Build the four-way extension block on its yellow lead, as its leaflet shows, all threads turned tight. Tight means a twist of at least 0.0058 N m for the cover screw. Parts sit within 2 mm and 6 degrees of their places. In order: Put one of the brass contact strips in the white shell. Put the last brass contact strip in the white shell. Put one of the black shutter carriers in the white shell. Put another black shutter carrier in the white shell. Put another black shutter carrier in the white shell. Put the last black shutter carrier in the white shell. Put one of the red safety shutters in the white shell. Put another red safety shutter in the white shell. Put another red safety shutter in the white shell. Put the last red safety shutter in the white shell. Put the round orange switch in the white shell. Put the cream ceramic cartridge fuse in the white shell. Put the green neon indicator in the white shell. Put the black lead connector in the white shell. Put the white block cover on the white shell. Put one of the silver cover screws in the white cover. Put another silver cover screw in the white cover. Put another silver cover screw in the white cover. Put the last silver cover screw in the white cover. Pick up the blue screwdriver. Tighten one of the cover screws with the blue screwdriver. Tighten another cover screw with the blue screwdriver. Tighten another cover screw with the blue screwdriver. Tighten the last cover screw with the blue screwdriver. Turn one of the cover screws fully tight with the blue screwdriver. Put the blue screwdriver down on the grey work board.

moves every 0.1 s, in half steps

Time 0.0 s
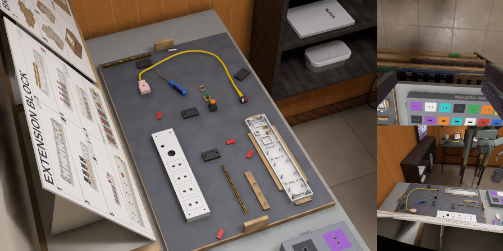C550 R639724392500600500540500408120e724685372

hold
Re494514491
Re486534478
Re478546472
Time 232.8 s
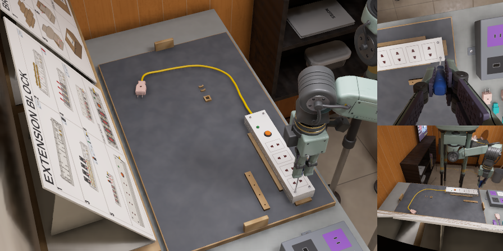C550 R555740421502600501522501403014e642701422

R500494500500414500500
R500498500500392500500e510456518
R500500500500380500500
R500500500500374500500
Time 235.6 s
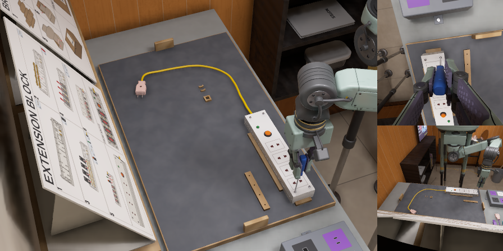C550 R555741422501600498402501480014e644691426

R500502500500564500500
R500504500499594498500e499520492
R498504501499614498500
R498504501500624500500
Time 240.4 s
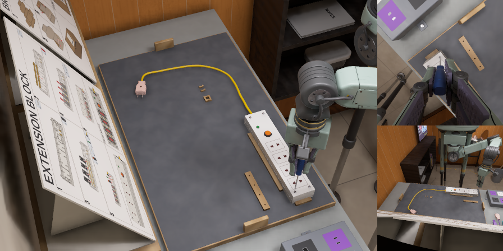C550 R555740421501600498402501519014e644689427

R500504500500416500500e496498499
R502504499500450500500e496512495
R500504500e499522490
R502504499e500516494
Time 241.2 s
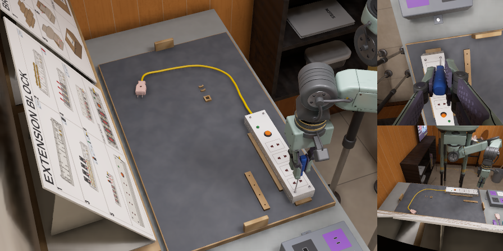C550 R555741422501600498402501481014e644692425

R500502500499564498500e501512496
R500502500499594498500
R498504501499614498500
R498504501502622499500e499528490
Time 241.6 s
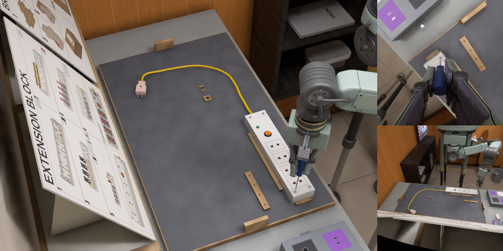C550 R555741422500600497408501540014e644697424

R500504500502626499500e503514497
R500504500502626499500e505516496
R500504500500626500500e504508499
R500504500502624499500e504508499
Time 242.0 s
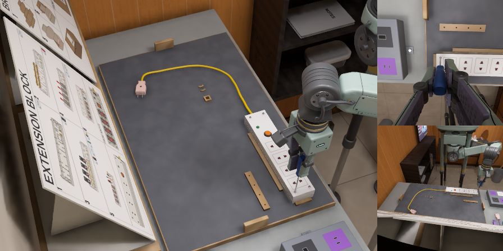C550 R555741421498600498474502597014e645699423

R500504500502626499500e503500501
R500504500500624500500e499508498
R500504500500624500500e500500500
R500504500502624499500e498496501
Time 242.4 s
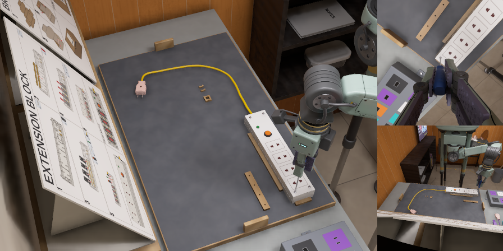C550 R555741421497600500560502580014e645700423

R498504501502622499500e498494501
R498504501500622500500e493500498
R498504501500626500500e495502497
R500504500502624499500e496492501
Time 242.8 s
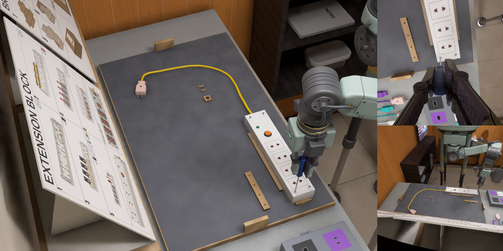C550 R555741421499600502600501505014e644699423

R500504500502628499500e493498498
R498504501500626500500e494494500
R498504501500624500500e491502497
R498504501500624500500
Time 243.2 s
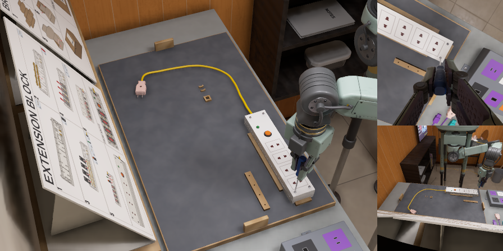C550 R555741421501600502564501424014e643698423

R500504500500614500500
R500504500500574500500
hold
R500504500500506500500
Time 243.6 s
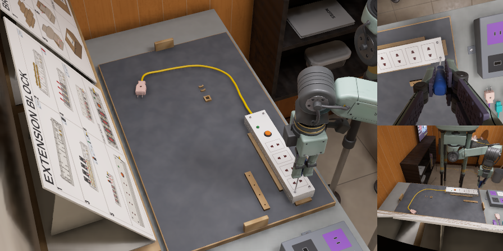C550 R555741421502600501515501401014e641703421

hold
hold
R500498500502490499500
R500494500502476499500
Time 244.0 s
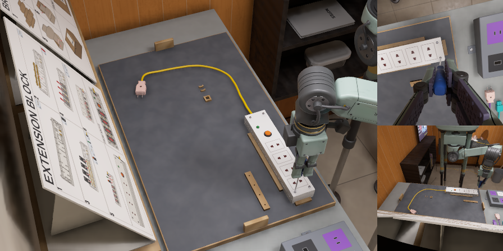C550 R555741421502600502516501401014e641703421

R500492500500444500500e505472509
R500494500500414500500e509460514
R500498500500392500500
R500500500500380500500
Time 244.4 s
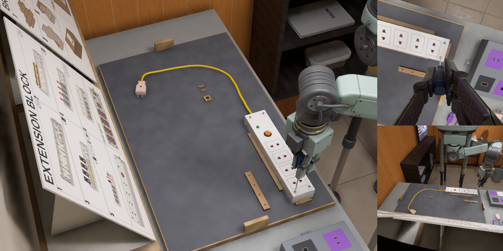C550 R555740421501600503566501425014e643697423

R500500500500378500500
R500498500500374500500
R502500499500376500500e511478513
R502500499500376500500e508498504
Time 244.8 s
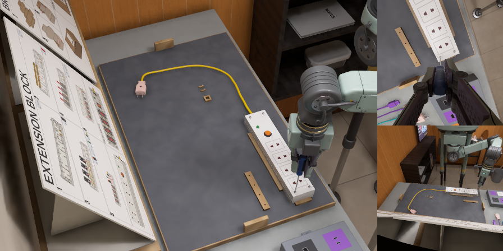C550 R555740421499600503600501504014e645689427

R500500500500376500500e508498504
R499500503500376500500e504502501
R501500502500378500500e503496503
R500500500500374500500e500500500
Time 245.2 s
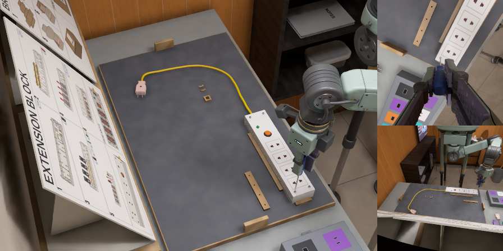C550 R555740422497600501560501580014e646689427

R500500500500374500500e499508496
R498500501500374500500e497500499
R498500501500378500500e493500498
R500500500500374500500e494496500
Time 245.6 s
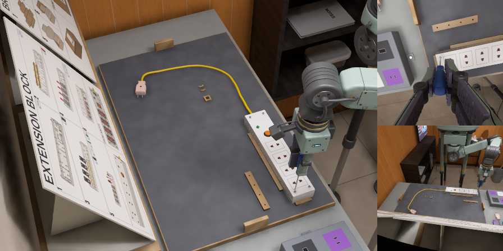C550 R555740422498600499475501597014e646689427

R500500500500374500500e491498499
R500500500500372500500e489498497
R498500501500376500500e491496499
R497500499500378500500e490504495
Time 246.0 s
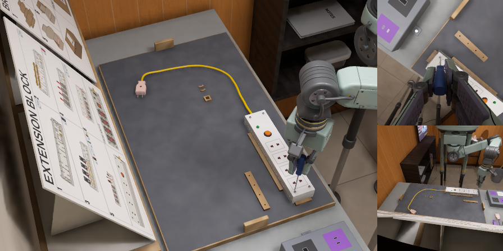C550 R555740422500600497409501541014e645689427

R499500498500392500500e493500498
R500502500500414500500
R500504500500452500500
R500506500500482500500
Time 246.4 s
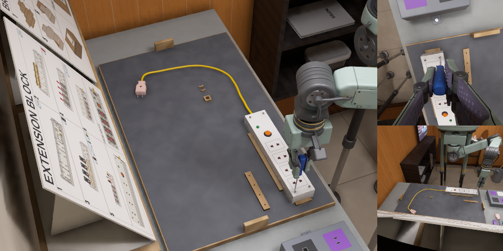C550 R554740422501600498402501481014e644687427

R502504499
R504502501
R504500501
R504500501500506500500
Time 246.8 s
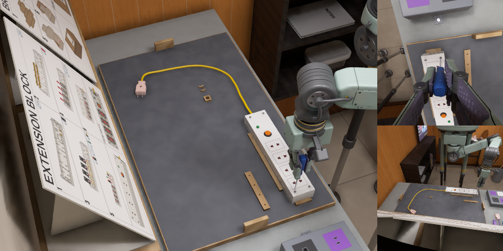C550 R555741422502600498402501480013e644687427

R502500499500526500500
R500502500500554500500
R496504501500584500500
R496502499500606500500e498532486
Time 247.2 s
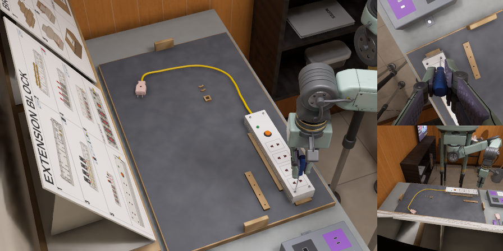C550 R555741422500600497401501516013e645692426

R498502501500616500500
R500500500500620500500
R500500500500620500500e501528491
R500500500500620500500e504508499
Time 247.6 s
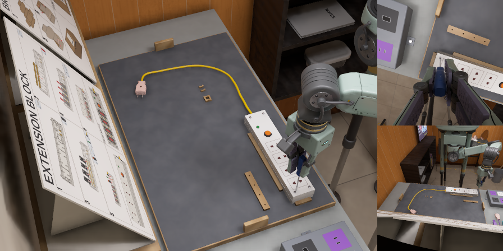C550 R555742422498600498447501585013e644699423

R500500500500618500500
R500500500500620500500e502504499
R499502498500622500500e502504499
R500500500500620500500e503492503
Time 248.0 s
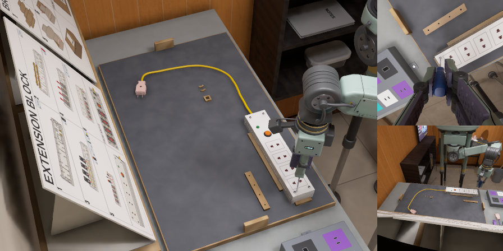C550 R555742421497600500528501596013e645700423

R500500500500620500500e499504498
R500500500500620500500e498496501
R500500500500618500500e497502499
R499500498500620500500e498494501
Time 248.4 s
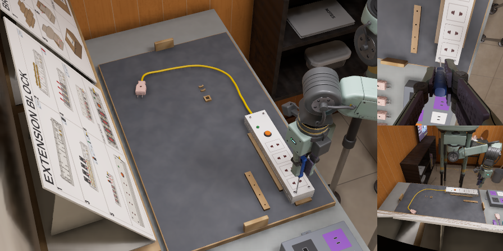C550 R555742422498600502592501540013e644700423

R499500498500620500500e495502497
R500500500500618500500e496496499
R498502501500620500500e496490501
R498500501501612502500e497486503
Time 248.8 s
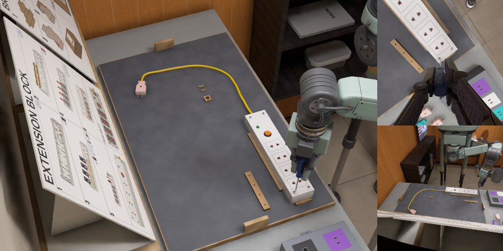C550 R555742421501600502590500457013e643698423

R500500500501572502500
hold
R501500502502506499500
hold
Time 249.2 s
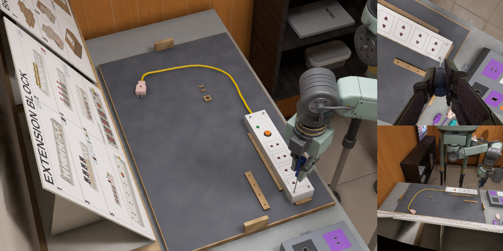C550 R555742421501600502572501431013e643698423

hold
hold
hold
R500492500500486500500
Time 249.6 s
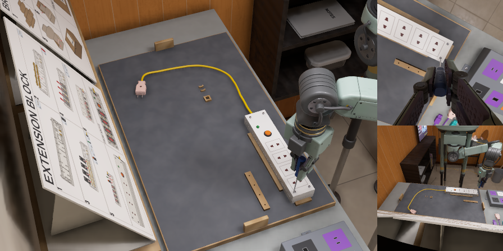C550 R555742421501600503572501430013e643698423

R500486500500466500500
R500484500500436500500
R500490500500408500500e509454520
R500492500500390500500e509452522
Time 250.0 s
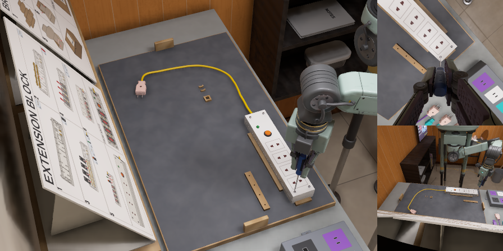C550 R555739421500600503594501466013e644692425

R500494500500384500500e508478512
R500496500500382500500e508498504
R499496498500380500500e505500503
R500494500500378500500e503500501
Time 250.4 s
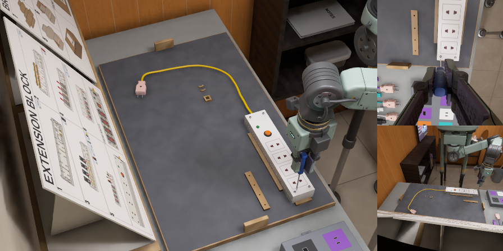C550 R555738421498600502587501549013e645689427

R500494500500382500500e503494503
R500496500500382500500e500500500
R500496500500380500500e501496502
R500498500500380500500e498498501
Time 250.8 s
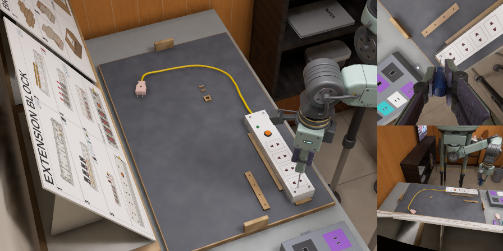C550 R555737421497600500520501598013e646689427

R500496500500382500500e494506496
R500496500500382500500e493500498
R500496500500382500500e493500498
R500496500500378500500e494496500
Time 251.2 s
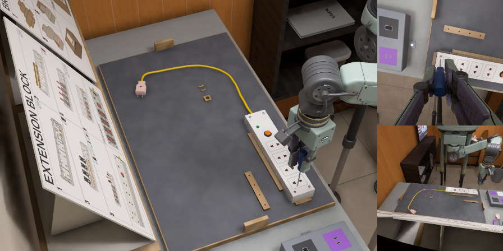C550 R555736421499600498440501580013e645689427

R500496500500380500500e493498498
R500496500500380500500e492506494
R500496500500382500500e492502496
R500498500500384500500e492502496
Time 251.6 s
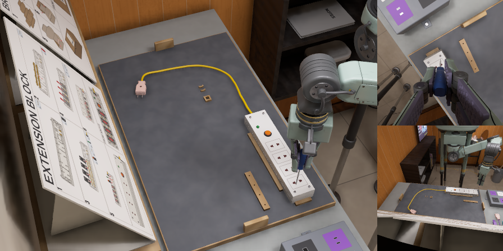C550 R555735421501600498400501506013e644689426

R500498500499394498500
R500504500500416500500e497492503
R500506500500442500500e497516492
R501506502500472500500
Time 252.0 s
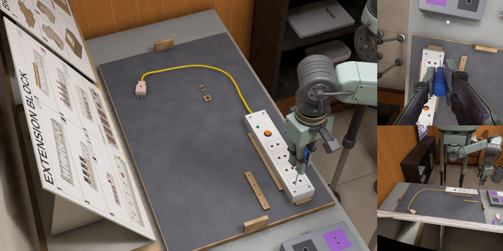C550 R555736421502600498415501448013e643689426

R500502500500490500500
hold
hold
R500502500500490500500
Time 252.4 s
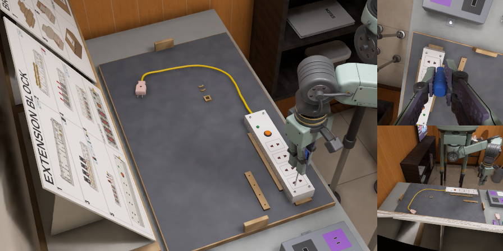C550 R555736421502600499417501444013e643690426

R500504500500478500500
R500508500499462498500e501492504
R501510497497450499500e497492503
R501512497497442499500e496512493
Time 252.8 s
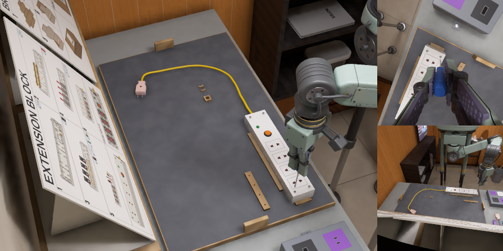C550 R555738421503600499434501425013e643688426

R502512499499442498500e496512493
R500512500499452498500e497502499
R500510500499464498500
R500508500500480500500
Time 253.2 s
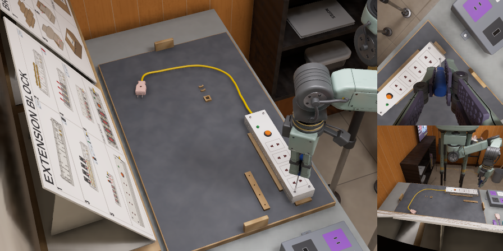C550 R555740421505600499463501407013e642689426

R500510500500490500500
hold
hold
R501502502500526500500
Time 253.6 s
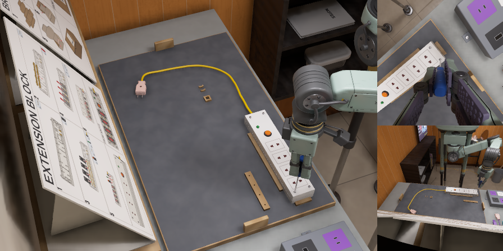C550 R555741421505600499468501405013e642689426

R501504502500552500500
R501504502500580500500
R500504500499592498500
R500504500501564497500
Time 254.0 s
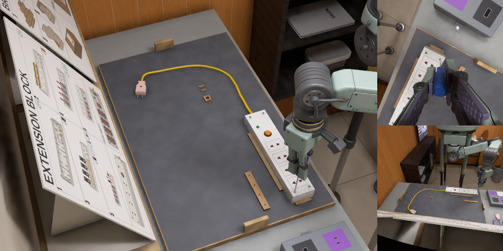C550 R555741421504600496427500432013e642693424

R500504500502528499500
hold
hold
R500504500501526497500
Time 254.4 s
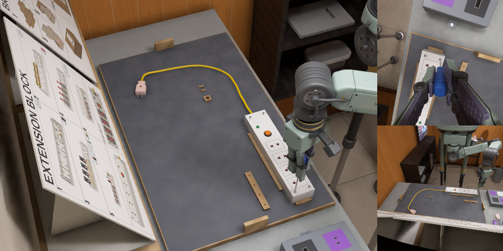C550 R555741421503600496419500441013e642695424

R500504500501554497500
R500504500500584500500e506510498
R500504500500604500500
R500504500500614500500e508518497
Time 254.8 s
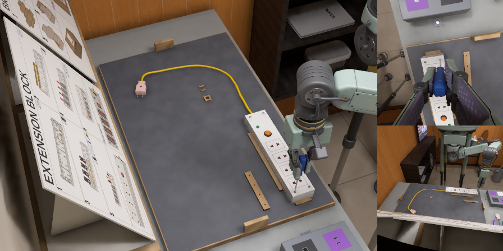C550 R555741421501600494400501491013e643697423

R498504501502608499500e509502503
R498504501502568499500
hold
R500504500500506500500
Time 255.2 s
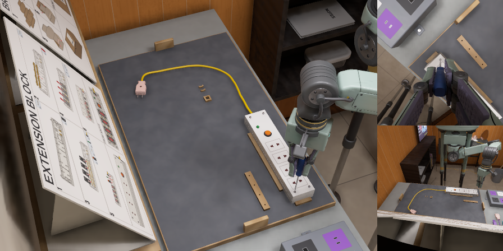C550 R555741421499600495409501540013e644698423

hold
hold
R500504500500526500500
R498504501500554500500
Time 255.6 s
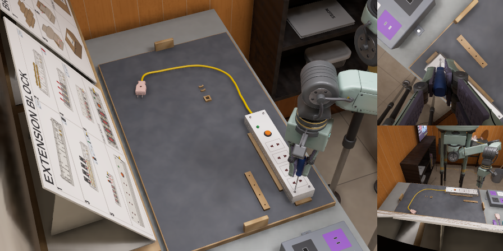C550 R555741421498600495411501546013e644698423

R498504501500584500500e507504502
R498504501500602500500
R501504502500612500500e509506501
R501504502500606500500e507502502
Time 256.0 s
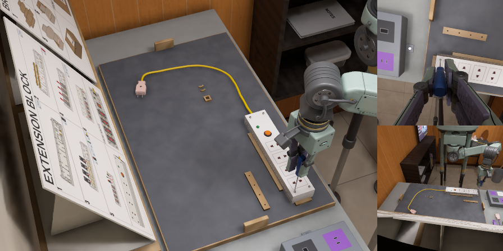C550 R554741422495600497459501591013e646700423

R500504500500572500500
hold
hold
hold
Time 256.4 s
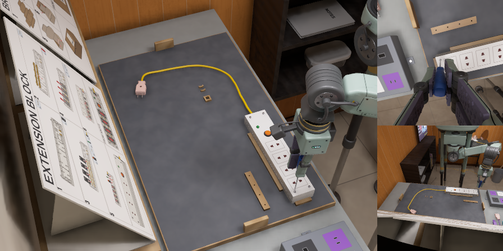C550 R554741422494600498490501599013e646701423

R500502500500526500500
R500502500500554500500e497510497
R501502502500584500500e498498501
R501502502500602500500e498498501
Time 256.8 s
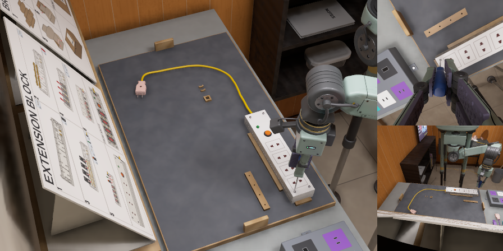C550 R554741422494600500523501597013e646701423

R501502502500612500500e498496501
R501502502500604500500
R501502502500568500500
R500502500500528500500
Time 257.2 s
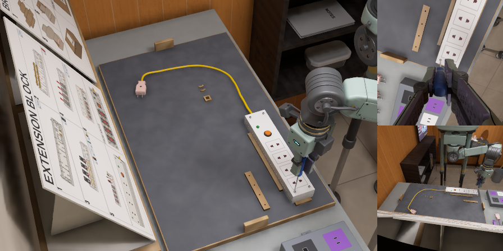C550 R555741422495600503580502561013e645703422

hold
hold
R500500500500490500500
R500498500500482500500
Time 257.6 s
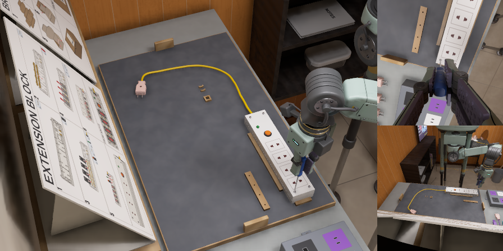C550 R555741422495600504580501560013e645703422

R500492500500484500500
R500486500500490500500
R500482500500486500500
R502480499500470500500
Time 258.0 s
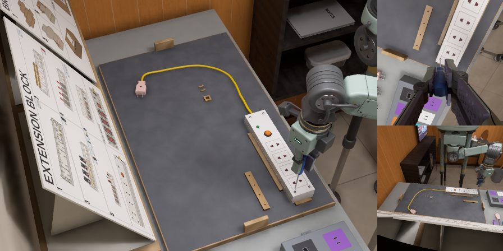C550 R555739422495600503573501568013e645701423

R506482500500440500500
R509486503500412500500e518450523
R509492503500396500500e520444529
R509494503500388500500e518450528
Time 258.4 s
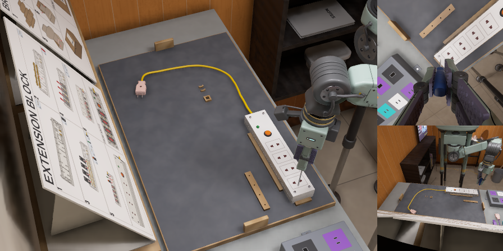C550 R556736422494600500525502597013e648692427

R511496503502386499500e511476515
R511496503502384499500e508494506
R511498503500384500500e504502501
R509498503500384500500e502502499
